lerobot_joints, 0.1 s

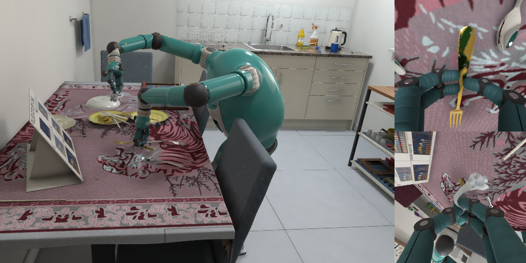R joints 118 63 -88 78 -42 59 -20, 612 -80 224, 5 66 -75, -65 -55 -52, 0, tips 0 -4 145, 12 4 147, -12 3 148. L joints 102 58 -83 102 -101 74 127, 533 146 32, 13 1 -99, 53 84 8, 3, tips 0 12 130, 12 -9 131, -12 -7 131. Torso joints 396. Base. Camera 744 1532 690, -30 -87 -38, -95 31 6
{"right_j1.pos": 117.9, "right_j2.pos": 63.0, "right_j3.pos": -88.1, "right_j4.pos": 78.0, "right_j5.pos": -42.1, "right_j6.pos": 58.8, "right_j7.pos": -19.6, "right_grip.pos": 0, "right_thumb_x.pos": 0.0, "right_thumb_y.pos": -4.4, "right_thumb_z.pos": 145.3, "right_index_x.pos": 11.5, "right_index_y.pos": 3.6, "right_index_z.pos": 146.7, "right_middle_x.pos": -11.5, "right_middle_y.pos": 3.3, "right_middle_z.pos": 148.2, "left_j1.pos": 101.6, "left_j2.pos": 57.9, "left_j3.pos": -83.2, "left_j4.pos": 101.9, "left_j5.pos": -100.7, "left_j6.pos": 73.6, "left_j7.pos": 126.6, "left_grip.pos": 3, "left_thumb_x.pos": 0.0, "left_thumb_y.pos": 12.5, "left_thumb_z.pos": 130.4, "left_index_x.pos": 11.5, "left_index_y.pos": -8.6, "left_index_z.pos": 131.2, "left_middle_x.pos": -11.5, "left_middle_y.pos": -7.5, "left_middle_z.pos": 131.1, "t1.pos": 396.4, "forward.pos": 0.0, "left.pos": 0.0, "turn_left.pos": 0.0}

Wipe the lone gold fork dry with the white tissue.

{"right_j1.pos": 117.9, "right_j2.pos": 63.0, "right_j3.pos": -88.1, "right_j4.pos": 78.0, "right_j5.pos": -42.1, "right_j6.pos": 58.8, "right_j7.pos": -19.6, "right_grip.pos": 0, "right_thumb_x.pos": 0.0, "right_thumb_y.pos": 8.0, "right_thumb_z.pos": 139.1, "right_index_x.pos": 11.5, "right_index_y.pos": -6.9, "right_index_z.pos": 141.6, "right_middle_x.pos": -11.5, "right_middle_y.pos": -10.5, "right_middle_z.pos": 141.4, "left_j1.pos": 101.5, "left_j2.pos": 57.6, "left_j3.pos": -83.5, "left_j4.pos": 102.0, "left_j5.pos": -101.6, "left_j6.pos": 73.9, "left_j7.pos": 128.5, "left_grip.pos": 0, "left_thumb_x.pos": 0.0, "left_thumb_y.pos": 8.0, "left_thumb_z.pos": 128.0, "left_index_x.pos": 11.5, "left_index_y.pos": -5.1, "left_index_z.pos": 129.6, "left_middle_x.pos": -11.5, "left_middle_y.pos": -2.6, "left_middle_z.pos": 127.4, "t1.pos": 396.6, "forward.pos": 0.0, "left.pos": 0.0, "turn_left.pos": 0.0}
